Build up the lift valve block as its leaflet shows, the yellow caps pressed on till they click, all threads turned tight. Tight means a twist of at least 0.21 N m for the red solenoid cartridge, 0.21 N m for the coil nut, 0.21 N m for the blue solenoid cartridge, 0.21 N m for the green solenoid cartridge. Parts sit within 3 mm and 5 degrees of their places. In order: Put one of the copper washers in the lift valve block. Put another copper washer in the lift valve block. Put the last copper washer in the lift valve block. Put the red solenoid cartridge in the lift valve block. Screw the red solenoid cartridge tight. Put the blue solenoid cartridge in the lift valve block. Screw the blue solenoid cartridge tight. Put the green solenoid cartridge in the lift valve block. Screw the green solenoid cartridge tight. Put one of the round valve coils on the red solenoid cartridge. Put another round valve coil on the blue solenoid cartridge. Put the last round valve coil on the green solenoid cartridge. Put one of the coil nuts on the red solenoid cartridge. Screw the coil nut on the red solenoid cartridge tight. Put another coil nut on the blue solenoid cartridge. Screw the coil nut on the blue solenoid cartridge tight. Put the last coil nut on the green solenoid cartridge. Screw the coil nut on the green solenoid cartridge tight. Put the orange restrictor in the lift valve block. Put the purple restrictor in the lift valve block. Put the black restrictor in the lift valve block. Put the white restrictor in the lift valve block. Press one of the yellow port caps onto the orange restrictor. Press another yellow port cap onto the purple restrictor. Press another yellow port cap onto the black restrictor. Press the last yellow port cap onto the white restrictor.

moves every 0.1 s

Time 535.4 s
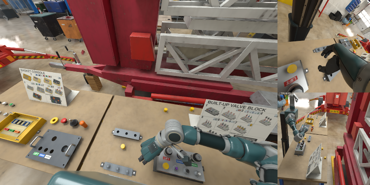C549 R513643266500600499413499451038t515520625i524573625m506573626r490541564l478540557e609591258

R447515520r500500502l500500501
R448518520l500500501
R449520520
R451522519
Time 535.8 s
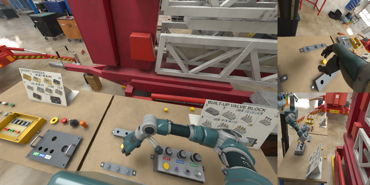C549 R491651275500600499413500451038t515520625i524573625m506573626r490541566l478540559e589602274

R456524517
R467526513
R478527509501500500500
R489523504
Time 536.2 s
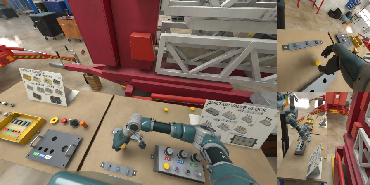C549 R476662281501600499413500451038t515520625i524573625m506573626r490541566l478540559e574609278

R496517501
R500510499
hold
hold
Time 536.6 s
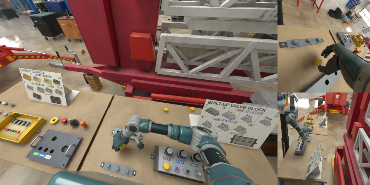C549 R475666281500600500413500451038t515520625i524573625m506573626r490541566l478540559e573610277

hold
R499505500
R499510500
R499513499
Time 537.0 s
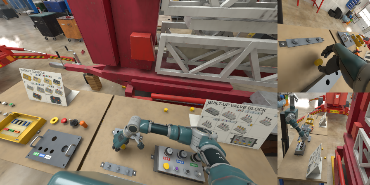C549 R475668281500600500413500451038t515520625i524573625m506573626r490541566l478540559e573611277

R500513499
R499511499
R499508500t500504500i500497500m500496500
R499504500t500506500i500495500m500494500
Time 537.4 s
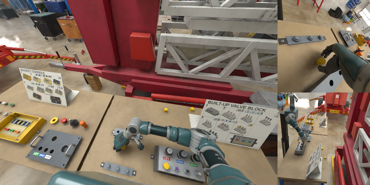C549 R476673281500600500413500451036t515521625i524572625m506572626r490541566l478540559e572612275

R499502499t500506500i500495500m500494500
R499501499t500505500i500494500m500494500
Rt500505500i500494500m500494500
Rt500505500i500494500m500494500
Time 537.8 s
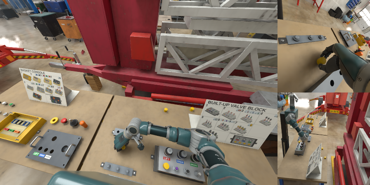C549 R476674281500600500413500451023t515527625i524565626m506565626r490541566l478540559e572613275

Rt500502499i500499499m500498499
Rt500510497i499496498m500496497r500500499
Rt501518494i498493497m500492496r500500497l501500498
R499498499t502522493i498491498m499490496
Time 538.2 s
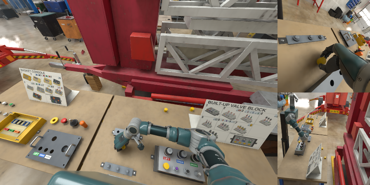C549 R476674281500600500413500451021t515528624i524564625m507564625r490541565l478540559e572613275

R502488498t502520494r500500497l501501497
R508476496i499490497r500500497
R521468490t501519494r500500497l500500498e526484500
R535466484500499500500r500500497l500500498
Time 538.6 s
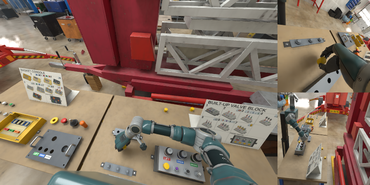C549 R480665280500600500413500451020t516529624i524564625m506563625r490541561l479540555e578609275

R545468481500498500500
R549472480500498500500r500501497l500501498
R550476479500498499500
R551479479499498499500
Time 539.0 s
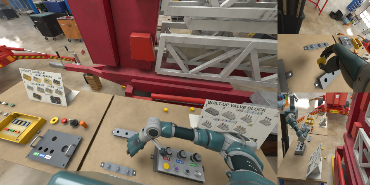C549 R501652272500600501414500449019t515529624i524564625m506563625r490541558l479541553e598599267

R552481479499497499500r499501498l500501498
R553482478
R553483478500498500500
R553485478500498500500
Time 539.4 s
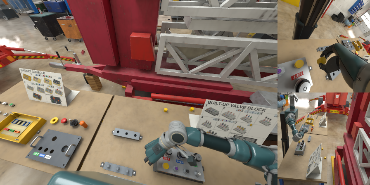C549 R524644263500600501416500446019t515529624i524564625m506563625r490542556l478542551e616585249

R553488478499498499500
R552491479499498499500
R545499482
R535508485500499499500
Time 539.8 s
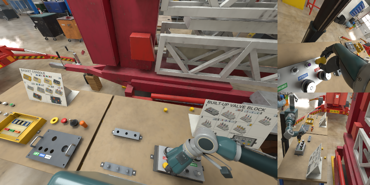C548 R546640255499600501417500444019t515529624i524564625m506563625r490542556l478542551e625567227

R520514492
R506516497
R500511500
hold
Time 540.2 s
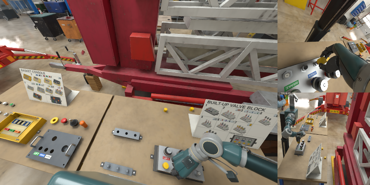C548 R551646253500600500417500444019t515529624i524564625m506563625r490542556l478542551e626565223

hold
hold
R499501501499500500500
R500503502498500501500
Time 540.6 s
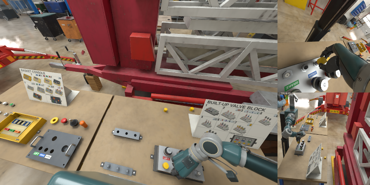C548 R552646253500600500417500444019t515529624i524564625m506563625r490542556l478542551e626565223

R500506502
R499510500
R498512499
R498511499
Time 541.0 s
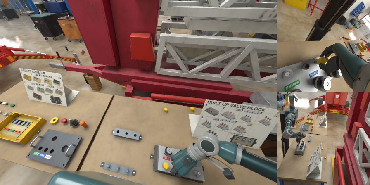C548 R552650253499600499417499444019t515529624i524564625m506563625r490542556l478542551e625568225

R499510499
R499509499
R499508499
R499507499
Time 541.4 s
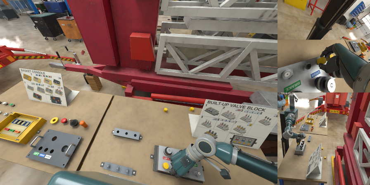C548 R552654253499600498417498444019t515529624i524564625m506563625r490542556l478542551e625570226

R499507500
R499508500
hold
hold
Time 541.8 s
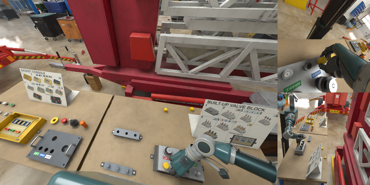C548 R552656253499600499418498444019t515529624i524563625m505563625r490542556l478542551e625570226

hold
Rt500510498i499495499m500496499
R499503500t500499500i500499500m500499500
Ri500501500m500501500
R499500500t500499500i500502500m500502500
R499492500t500499500i500502500m500502500
R499481500500501500500t500498500i500502500m500503500
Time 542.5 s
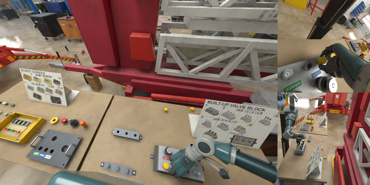C548 R552655253499600499417498444024t515527624i525566625m505565625r490542556l478542551e625570226

R499465504500505500500t500494500i499507500m500507500r500500503l501498502
R500453512500511500500i499508500r500499503l500499503
R501455529500516500500i499505500m501504500r500498507l501498506
R502466545500519500500i500501500m501502500r500499505l500499504
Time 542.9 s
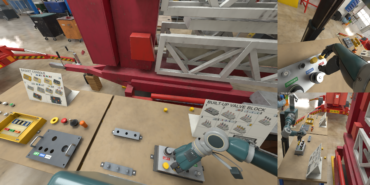C548 R552638260499600499410499456037t515521624i524574625m506572625r490541560l478540554e626562222

R504482557500522500500r500500504e500502515
R504496562500524500500r500500502l500500502e499507522
R504507563500526500500r500500502e497512525
R504514562501527500500r500500502e496513525
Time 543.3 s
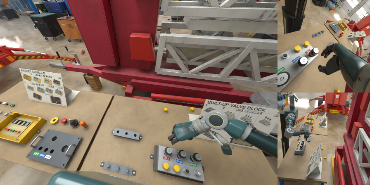C549 R554635285499600499401499490037t515521624i524573625m506573625r490540564l478540558e625565230

R504518561501528499500l501500501
R504520560501528499500
R503521560501528500500
R504522559501527500500
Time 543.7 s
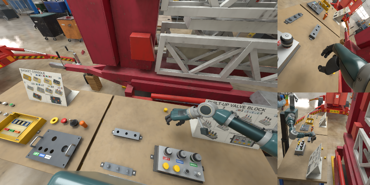C549 R557643312499600499405500530038t515521624i524573625m506573625r490540566l479539559e622572242

R504523559501526499500
R504524559501524499500e484516533
R503525557501522499500e481516535
R503526554501519499500e479517533
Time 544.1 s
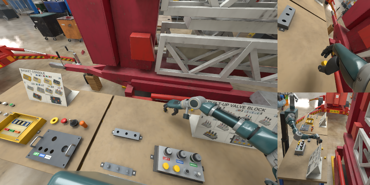C549 R559654337500600499421501562038t515521624i524573625m506573625r490540566l479539559e615580256

R502525545502515499500e479517528
R502523535502511499500
R501521519501506500500
R500518506
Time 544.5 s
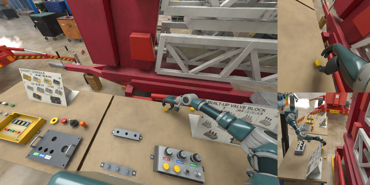C549 R560664352500600499433500574038t515521624i524573625m506573625r490540566l479539559e607586265

R499511500501501499500
hold
hold
R499500499
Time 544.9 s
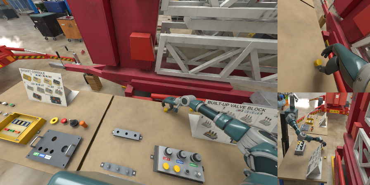C549 R560666352500600500433500574038t515521624i524573625m506573625r490540566l479539559e606587266

R499501499
R499505498
R499509498
R499512499
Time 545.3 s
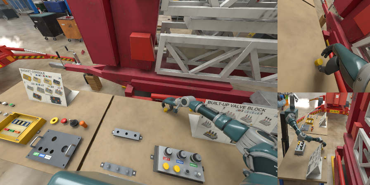C549 R560669352500600500433500574038t515521624i524573625m506573625r490540566l479539559e606589266

R499513499
R498511499
R499508499t500503500i500498500m500498500
R499504499500500500500t500505500i500495500m500495500
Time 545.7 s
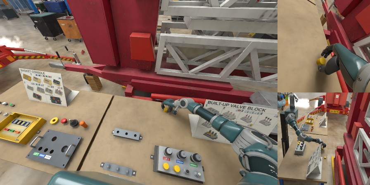C549 R560674352500600500433500574037t515521624i524573625m506573625r490540566l479539559e604591266

R499502499t500505500
Rt500505500i500495500m500495500
Rt500504500i500495500m500495500
Rt500504500i500495500m500495500
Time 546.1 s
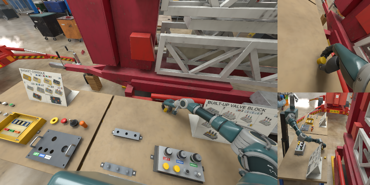C549 R560674352500600500433500574024t515527624i524566625m506566625r490540566l479539559e603592266

Rt500499500i500495500m500495500
Rt500505498i499498499m500499499
Rt501513496i499496498m500496498r500500498l500500499
R499498498t502521494i499494498m499494497r500500497l500500497
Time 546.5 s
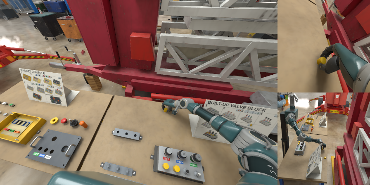C549 R560674352500600500433500574021t515529624i524565625m506564625r490540565l479540558e603592266

R499489494500498500500t502520494i499491497m499492496
R499479488500496500500m500491496r500500497l501501498
R500471476500491500500i498490497r500500497l501501498
R500468463500487500500l501501498e524479477
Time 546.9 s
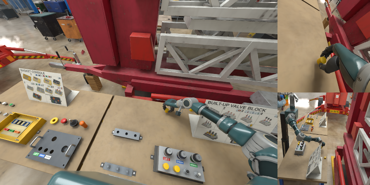C549 R561665345500600500426500568020t515530624i524564625m507564625r490540561l479540555e609588262

R501468454500484500500r500500497l500500498
R501471450500481500500
R500473449500479500500r500501497l500500498
R500475449499478500500
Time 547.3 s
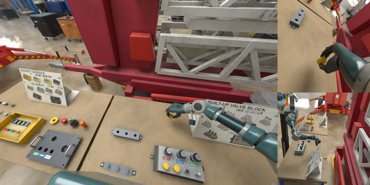C549 R561652324500600501411500545020t515530624i524564625m507564625r490541558l478541553e618579249

R500476448499476500500
R500476448499475500500r500501499l500501499
R501477447499475500500
R501478447499474500500e509478475
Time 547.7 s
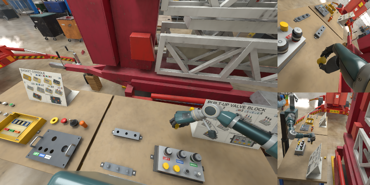C549 R562642302500600501401500510020t515530624i524564625m507564625r490542557l478542552e623571237

R501478447499474500500r499501499
R501478447499475500500
R500481446499475500500
R500483445499476500500
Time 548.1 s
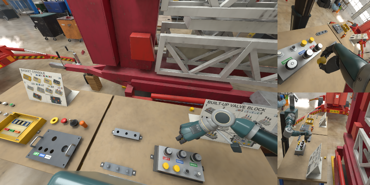C548 R563634280500600501404500473020t515530624i524564625m507564625r489543556l478542551e626563226

R501487444499478500500
R501493444499479499500
R501505447499481499500
R500517452499483500500
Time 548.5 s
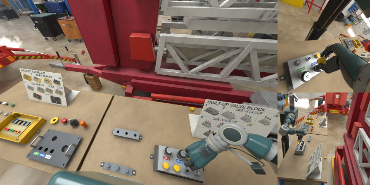C548 R565633257500600501416501446020t515530624i524564625m507564625r489543556l478542551e626555215

R500526467499487500500
R499530482499490500500
R499527494
R499520499500498500500
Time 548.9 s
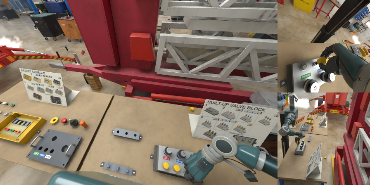C548 R565645250500600500423500437020t515530624i524564625m507564625r489543556l478542551e626557215

R499510500
hold
hold
R500500500499500500500
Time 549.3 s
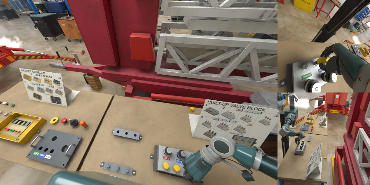C548 R565646250500600500423500436020t515530624i524564625m507564625r489543556l478542551e626558216

R501502502497500500500
R500507502
R499511500
R499512499
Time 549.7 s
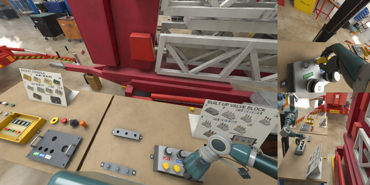C548 R565650251500600497423498436020t515530624i524564625m507564625r489543556l478542551e626561218

R499511499
R499510499
R500511500
R500512500
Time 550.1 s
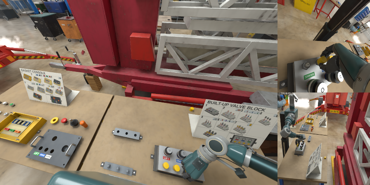C548 R566654251500600497423499436020t515530624i524565625m507565625r489543556l478542551e626563220

R499510500
R499507500
R499506499
R499505499
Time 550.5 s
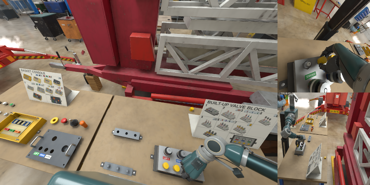C548 R566656251500600497423498436020t515529624i524564625m507563624r489543556l478542551e626564220

Rm499493498
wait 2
Rt501510498i499495499m500497499
R498502499t500499500i500499500m501500500
Ri500501500m501501500
R499499499t500499500i500502500m500502500
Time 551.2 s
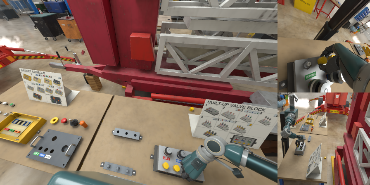C548 R565656251500600497423498436023t515527624i524565625m506564624r489543556l478542551e626565220

R499488499502500500500t500499500i500503500m500502500
R498476500503501500500t500498500i500503500m500503500
R496460503502509500500t500495500i500505500m500506501r500499502l500499502
R494449508500519500500t500495500i500505500r500498506l501497503
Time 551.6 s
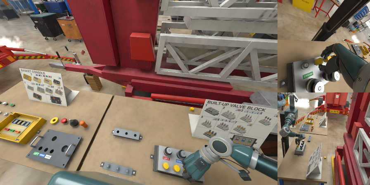C548 R565646252500600500420500441029t515525624i524569625m506568624r489542557l478541552e626558215

R492455517500531500500m500504501l501498505
R492467528500540500500l500499503
R495479539500545501500r500500502l500500502
R498487548500546501500m500501500r500500502l500500502
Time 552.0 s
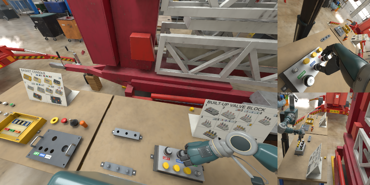C548 R563631263500600500400500491036t515521624i524572625m506572625r490540562l478539556e625549208

R501492553500547501500l501499502
R502494554500546501500r500500502l501500502
R504496549501542500500r500500502l501500502
R505498543501538500500
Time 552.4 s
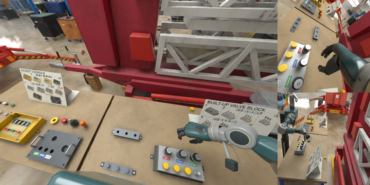C548 R564629285500600499416501554037t515521624i524572625m506573625r490540565l479539559e626551211

R507500538501536500500
R507502536501536500500
R507504535501536500500
R508506537501538500500e501518525
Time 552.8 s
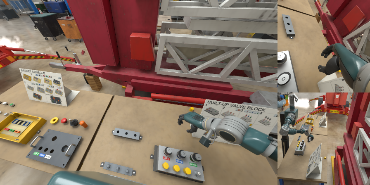C548 R568630301500600499454501589037t515521624i524572625m506573625r490541566l479539560e626558217

R510508539501541500500e498522534
R511510542501543500500
R512513543500545500500
R512515544500547499500
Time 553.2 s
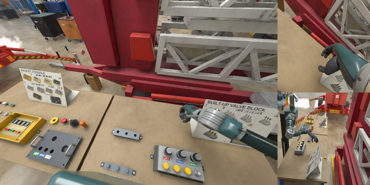C548 R573634318499600499515501599037t515521624i524572625m506573625r490541566l479539560e624569234

R512515545501547499500
R514514544501547499500
R518514543500547499500e471527552
R524515542500547499500
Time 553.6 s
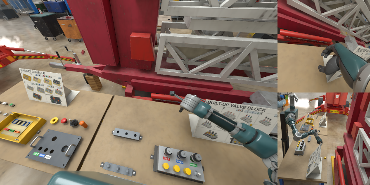C549 R580641337499600500575501566037t515521624i524572625m506573625r490541566l479539560e614584256

R530516541500546499500
R535518536500544500500
R539519530500540499500
R543521521499534499500e472502531
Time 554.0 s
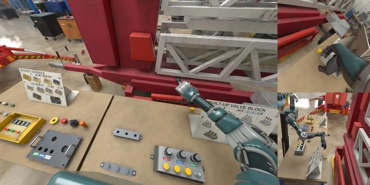C549 R595648352499600500600501509037t515521624i524572625m506573625r490541566l479539560e599591273

R549522510500526499500
R551522501500517499500
R543524496500511499500
R529524496501506499500
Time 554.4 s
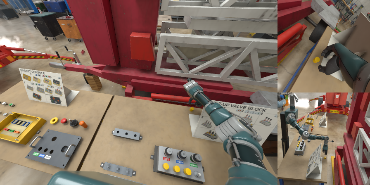C549 R615658355499600499598501480037t515521624i524572625m506573625r490541566l479539560e593591279

R513523497
R502518498
R498509499
R499502499
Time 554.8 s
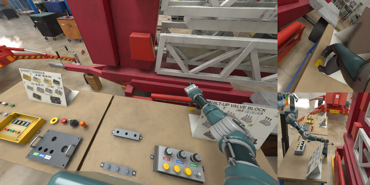C549 R619666355500600500598500478037t515521624i524572625m506573625r490541566l479539560e591593280

hold
hold
R498504497
R497510496
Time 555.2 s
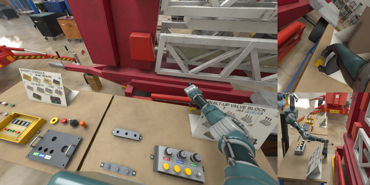C549 R619667354500600500598500478037t515521624i524572625m506573625r490541566l479539560e590593280

R498514497
R498514498
R498511499
R499508499t500502500i500498500m500498500
